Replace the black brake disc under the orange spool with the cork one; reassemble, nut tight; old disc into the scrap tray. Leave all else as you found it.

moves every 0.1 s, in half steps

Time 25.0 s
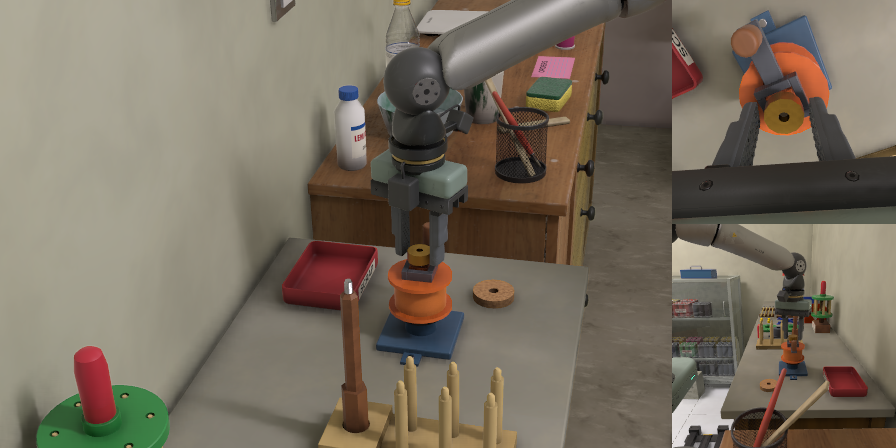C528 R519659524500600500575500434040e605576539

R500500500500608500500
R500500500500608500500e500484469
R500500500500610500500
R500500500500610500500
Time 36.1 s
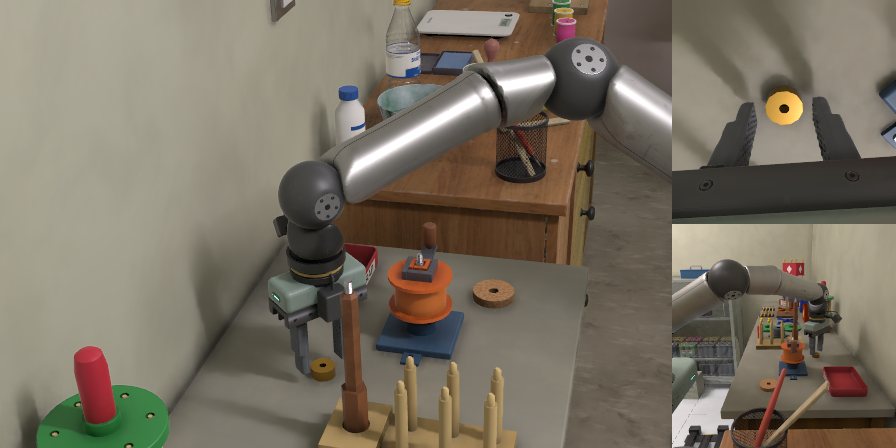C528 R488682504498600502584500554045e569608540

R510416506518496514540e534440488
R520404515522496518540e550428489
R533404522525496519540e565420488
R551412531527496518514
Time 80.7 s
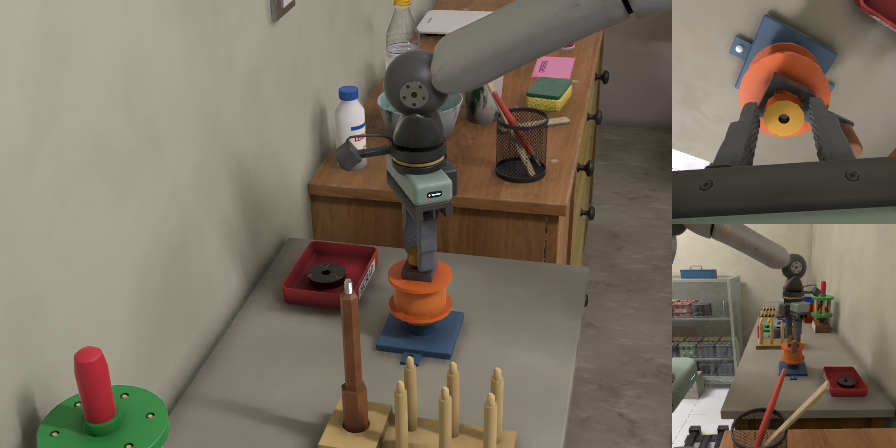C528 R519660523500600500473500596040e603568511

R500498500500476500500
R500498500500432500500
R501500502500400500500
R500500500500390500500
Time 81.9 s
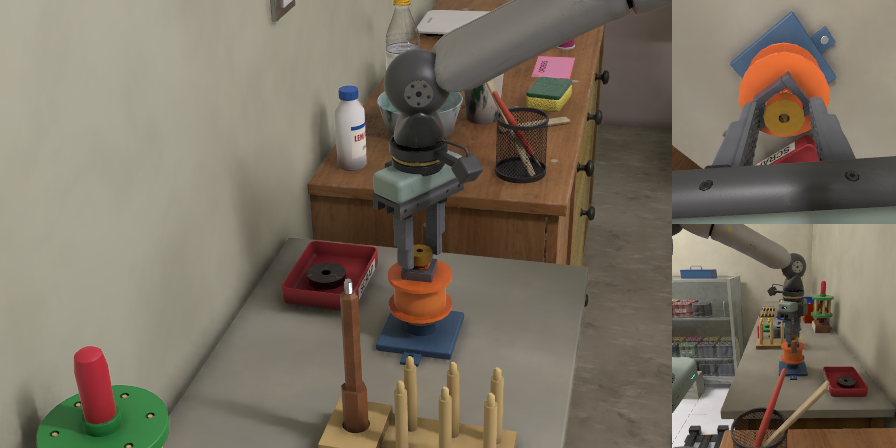C528 R519659524500600500432500426040e604569519

R500500500500392500500e502506528
R500500500500392500500
R500500500500390500500
R500500500502390499500
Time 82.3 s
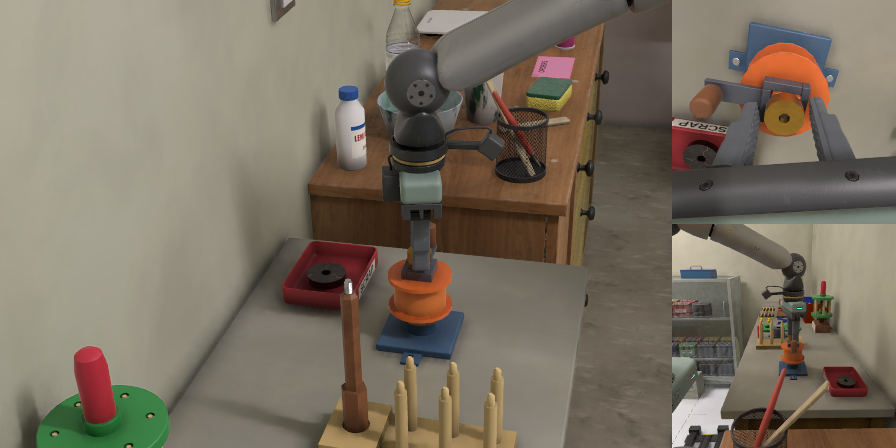C528 R520659523500600500509500400040e605570525

R500500500502392499500
R500500500500392500500e501512535
R500500500500390500500
R501500502500390500500
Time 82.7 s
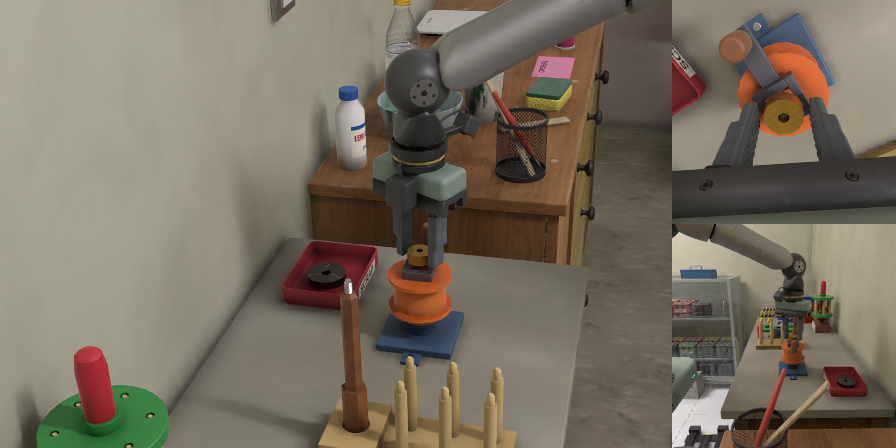C528 R520659524500600500580500440040e605572532

R500500500500392500500
R500500500500392500500
R499500498500390500500e497524544
R500500500500390500500
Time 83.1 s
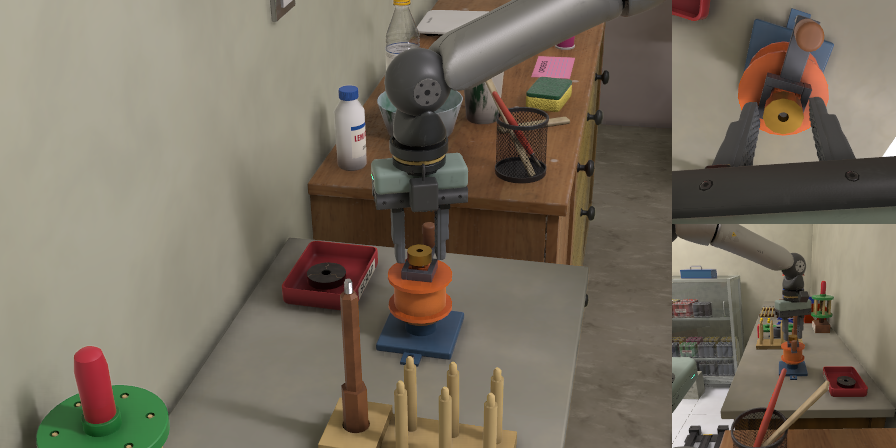C528 R520659523500600500598500520040e605576540

R499502503500390500500
R500500500502392499500
R500500500500392500500
R500500500500390500500e494538547
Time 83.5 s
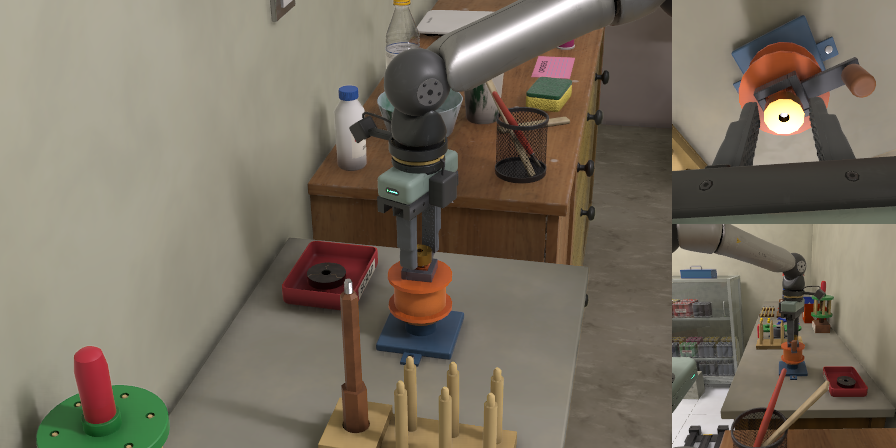C528 R519659524500600500551500586040e605582549

R500500500500392500500
R500500500500392500500
R500500500500416500500
R500502500500460500500
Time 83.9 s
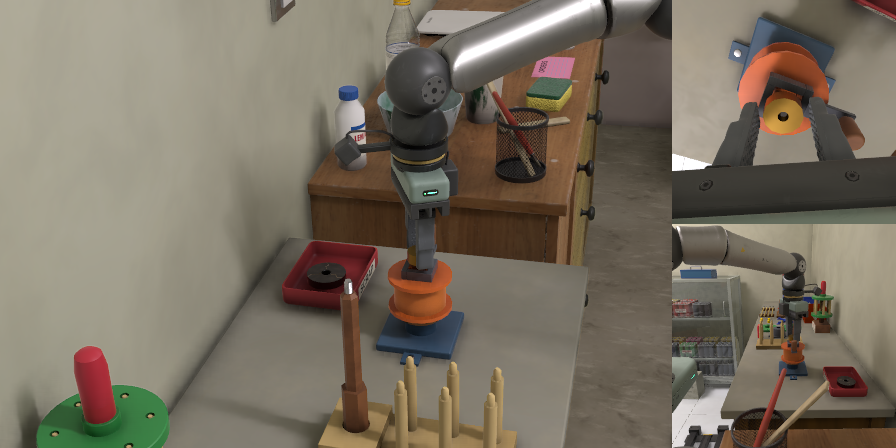C528 R520659524500600500477500597040e603590558

hold
R500500500
R500500500500500500460
hold
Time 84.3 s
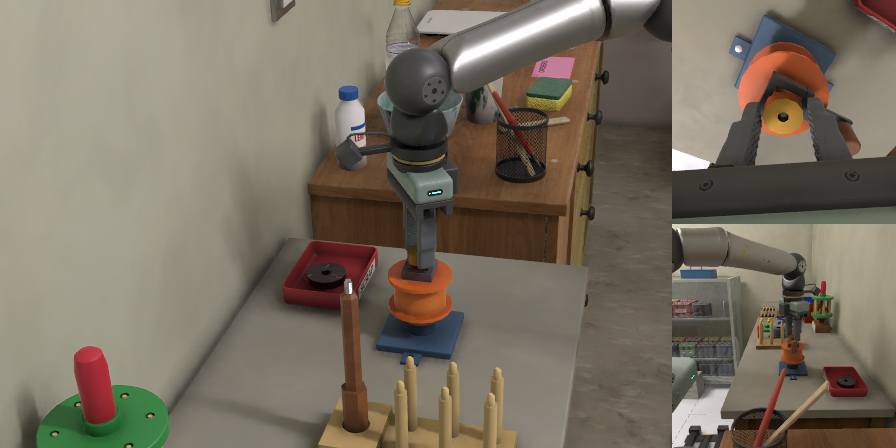C528 R520659524500600500473500596030e603591558

hold
hold
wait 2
R500500500500548500500
R500500500500594500500e505470469
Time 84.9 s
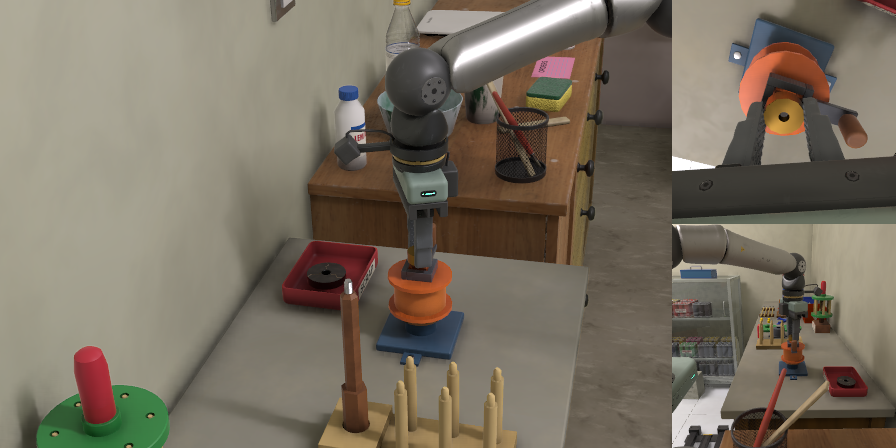C528 R520659524500600500497500600030e603589556

R500500500500608500500
R500500500500610500500
R500500500500608500500
R500500500500608500500
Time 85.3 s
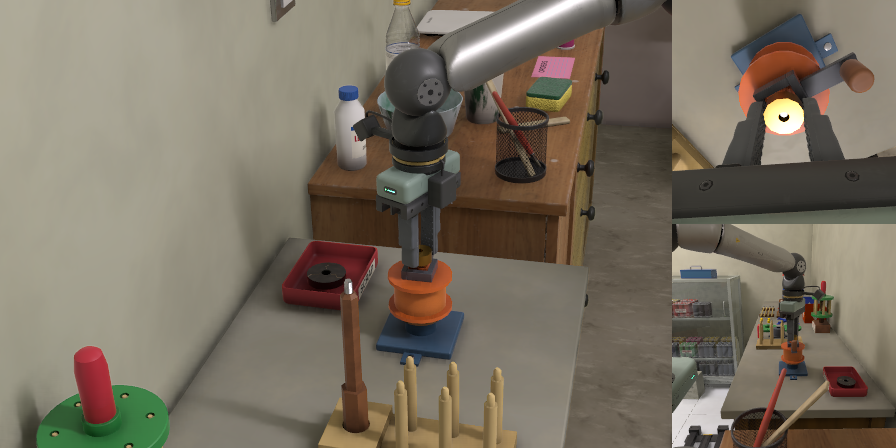C528 R520659524500600500572500569030e605581547

R500500500500610500500
R500500500500610500500e501476462
R500500500500610500500
R500500500500608500500
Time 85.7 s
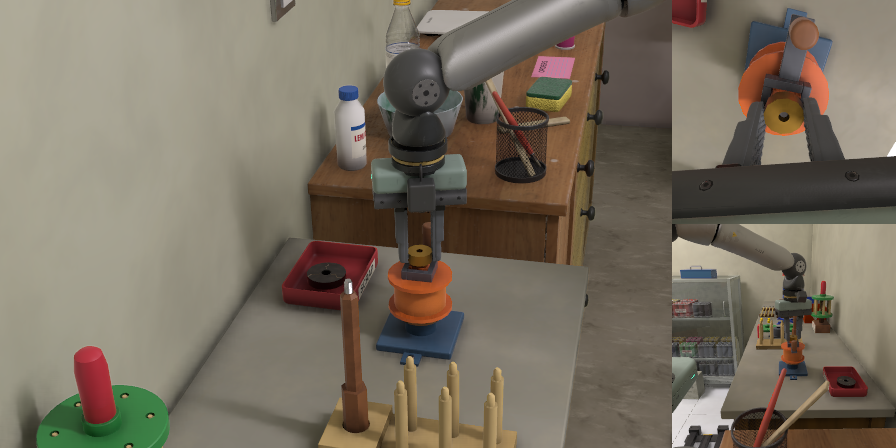C528 R519659523500600500600500492030e605575538

R501500502500608500500
R501500502500610500500
R501500502500610500500
R501500502500610500500e500490473
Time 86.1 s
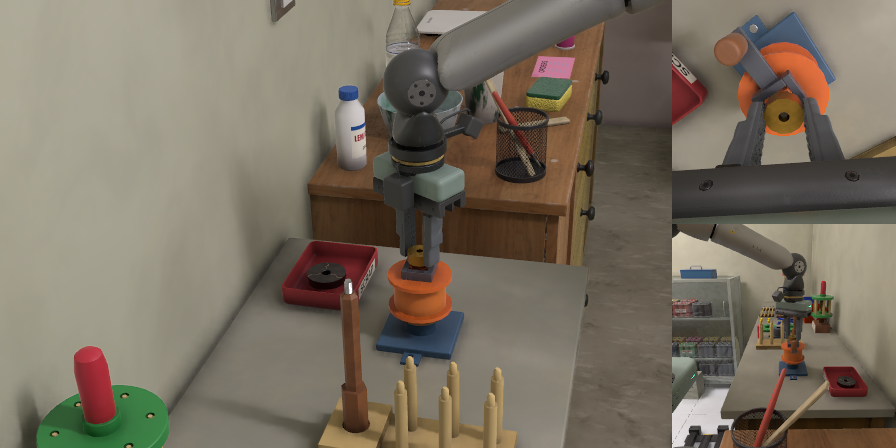C528 R519659523500600500561500421030e605572529

R501500502501608502500
R501500502501608502500
R501500502500610500500
R501500502500610500500
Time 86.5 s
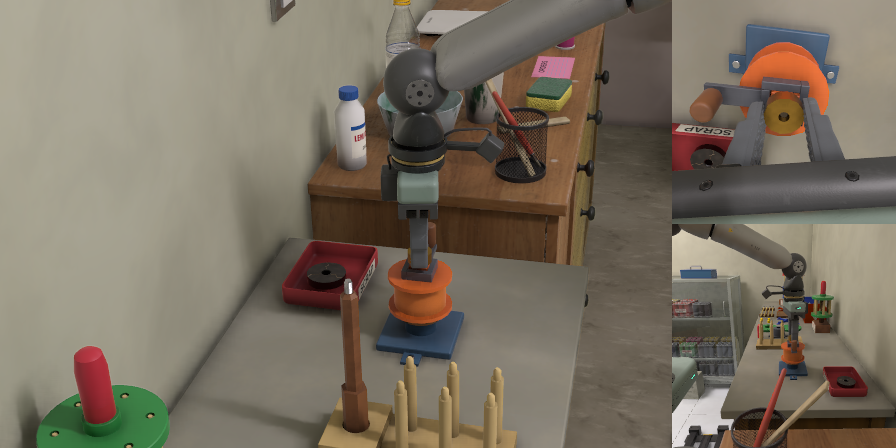C528 R519659524500600500482500402030e605570523

R500500500500608500500
R500500500500608500500e499496485
R500500500500610500500
R501500502500610500500
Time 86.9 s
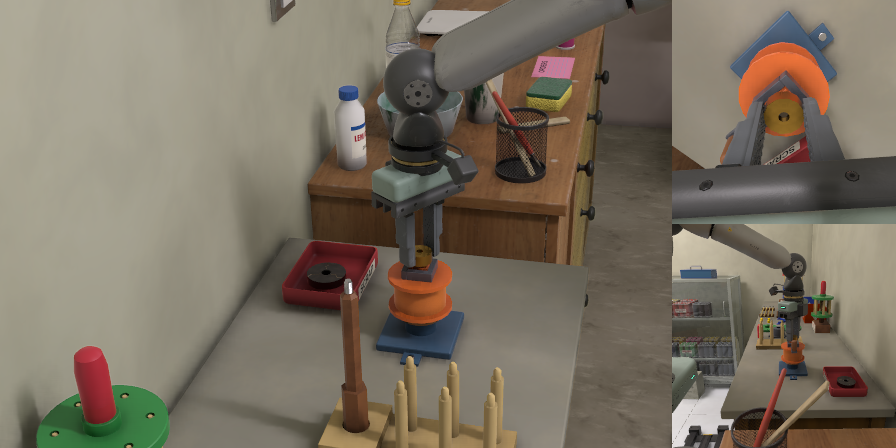C528 R519659524500600500415500448030e604569519

R500500500500610500500
R500500500500608500500
R500500500500608500500
R500500500500610500500
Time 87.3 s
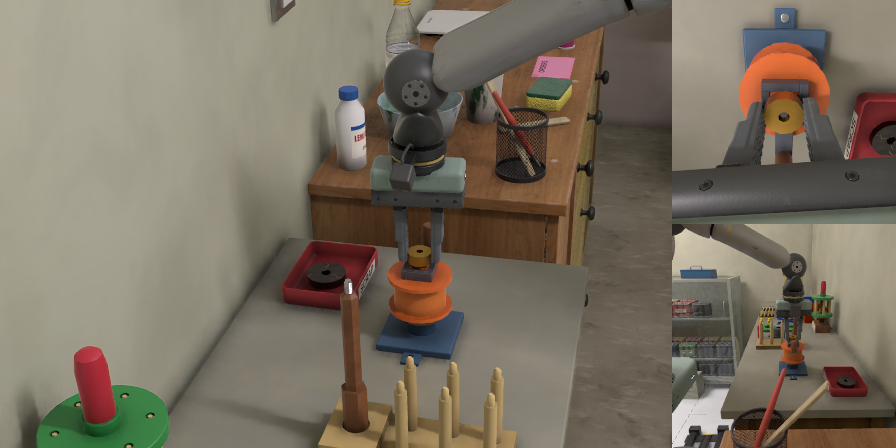C528 R519659524500600500404500528030e603568514

R500500500500610500500
R500500500500610500500e500498491
R500500500500608500500
R500500500500600500500
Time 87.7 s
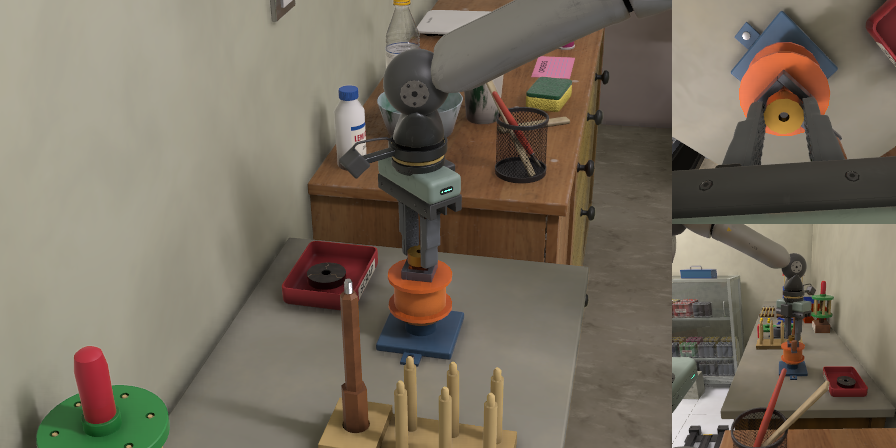C528 R519659524500600500456500590030e603568512

R500500500500564500500
hold
hold
hold
R500500500500500500510
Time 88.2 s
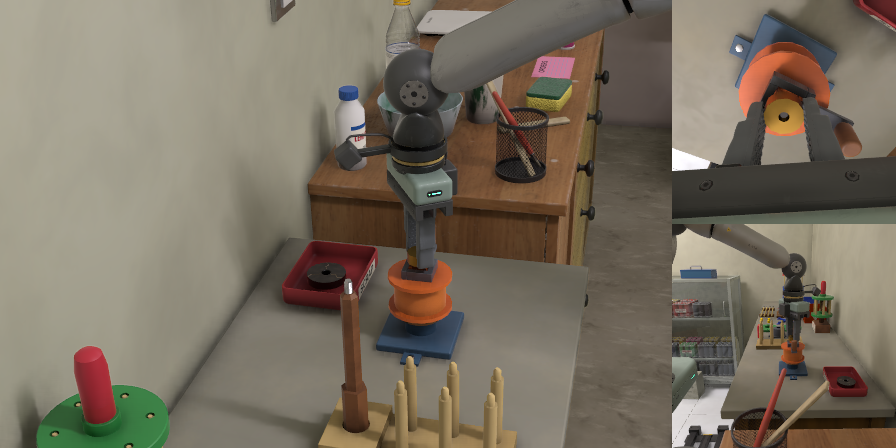C528 R519659524500600500473500596030e603568510

hold
hold
hold
R500500500500476500500
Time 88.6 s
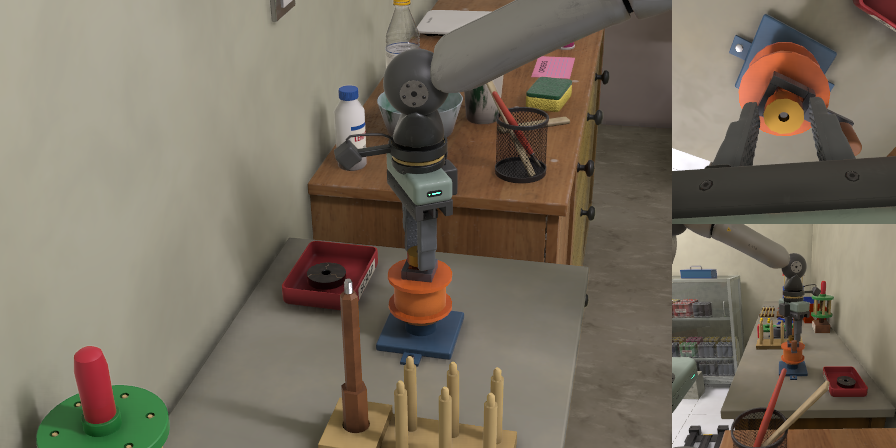C528 R519659524500600500471500596040e603568510

R500500500500430500500
R500500500500400500500
R500500500500392500500
R500500500500390500500
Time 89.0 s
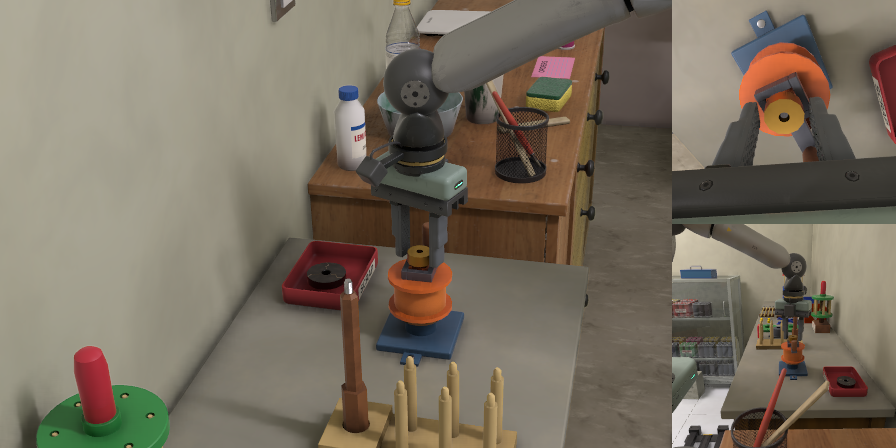C528 R519659524500600500414500551040e603568512

R501500502500390500500e504502522
R500500500500392500500
R500500500500390500500
R499500498500390500500
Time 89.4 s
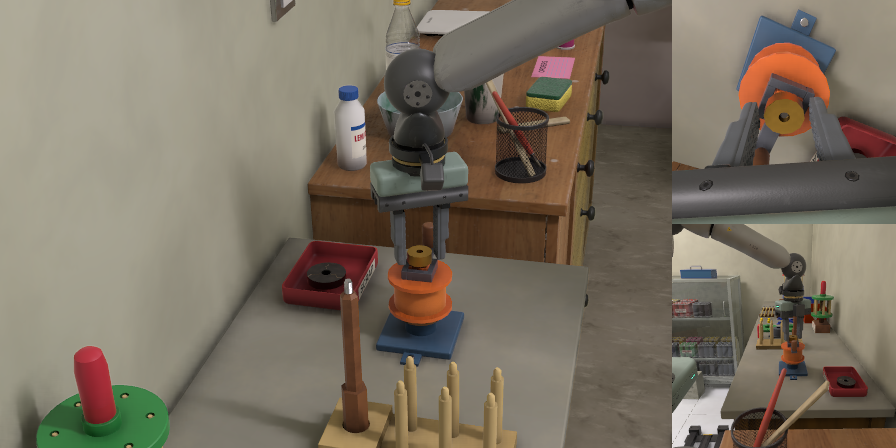C528 R519659523500600500405500470040e604568517

R501500502500392500500
R500502500500392500500
R500502500500390500500e502506526
R500500500500390500500
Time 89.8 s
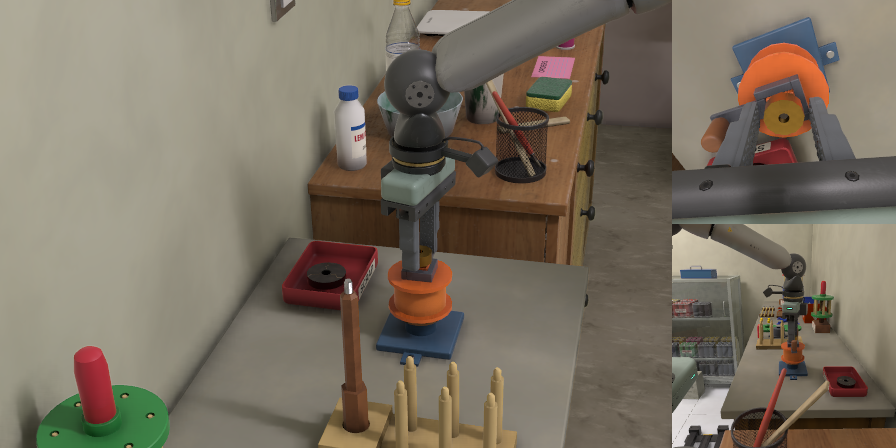C528 R520660524500600500459500409040e605569521

R500498500502390499500
R499500498502392499500
R500500500500392500500
R501500502500390500500e503512534
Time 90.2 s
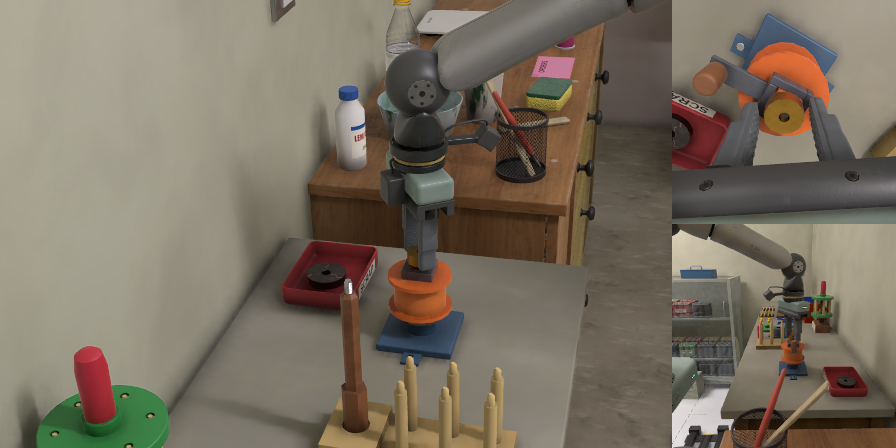C528 R520659524500600500539500408040e605570526

R500500500500390500500
R498500501500390500500
R499500498500392500500
R500502500502392499500
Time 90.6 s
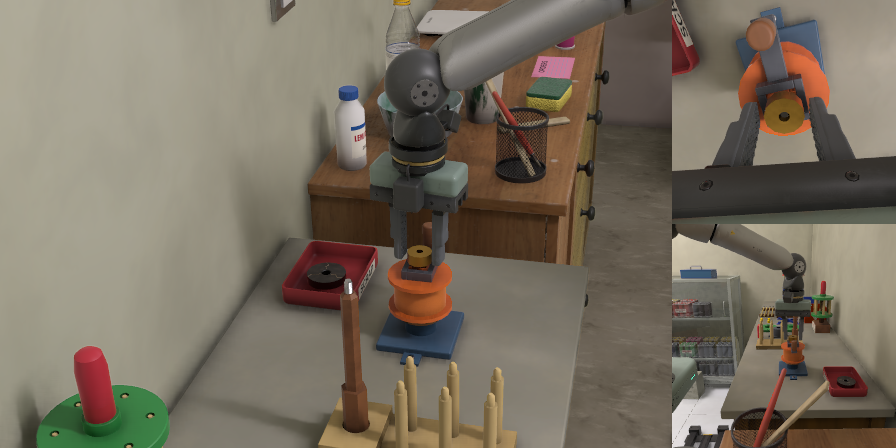C528 R519659524500600500595500468040e606573533

R501500502502390499500e498520541
R500500500500390500500
R500500500500392500500
R500500500500392500500
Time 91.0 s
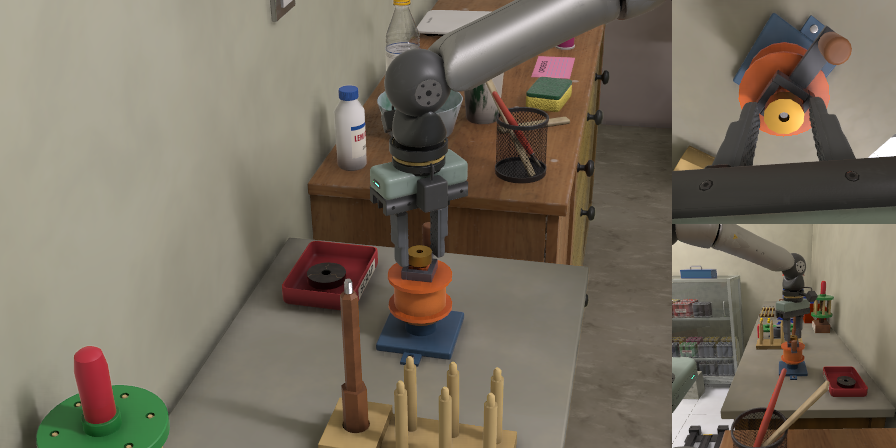C528 R519659523500600500587500549040e605578542

R500502500499390498500
R500502500500392500500e494536547
R500500500500392500500
R500500500500390500500
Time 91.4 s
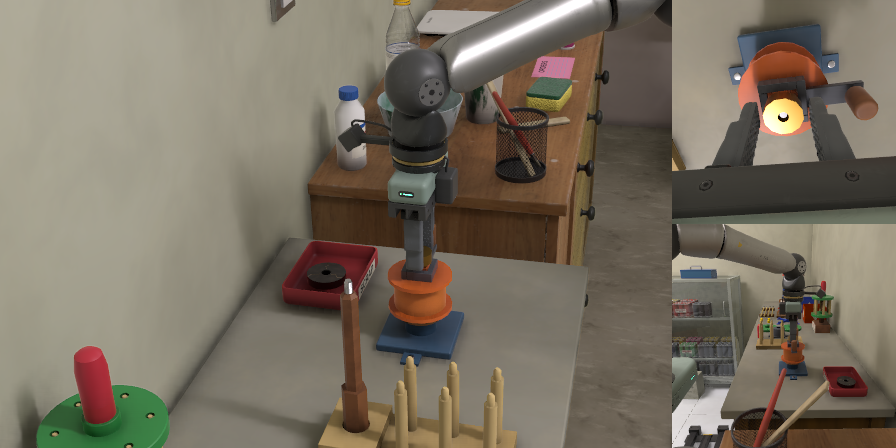C528 R520659524500600500522500598040e604585552

R500500500500390500500
R500500500500416500500
R500500500500460500500
hold
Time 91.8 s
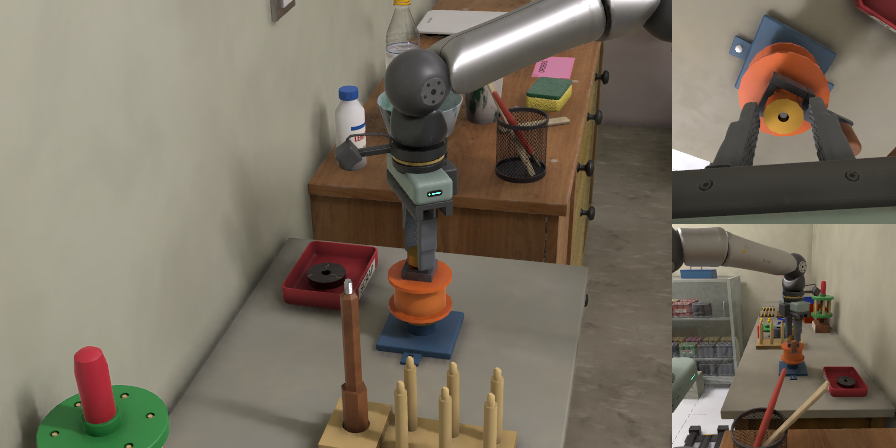C528 R520659524500600500473500596040e603591558

hold
R500500500500502500460
R500500500
hold
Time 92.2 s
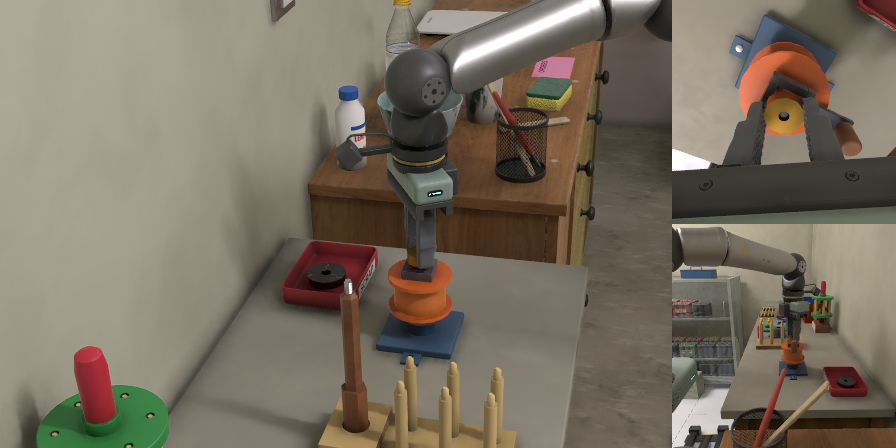C528 R520659524500600500473500596030e603591558

hold
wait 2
R500502500500546500500
R500502500500592500500e506470471
R500502500500608500500
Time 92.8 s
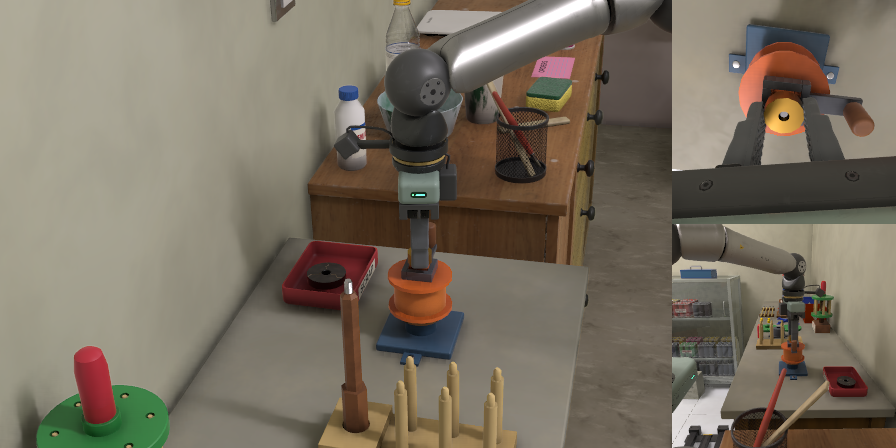C528 R520659524500600500518500598030e604587554

R500502500500610500500
R500502500500610500500
R500502500500610500500
R500502500500610500500e503474461
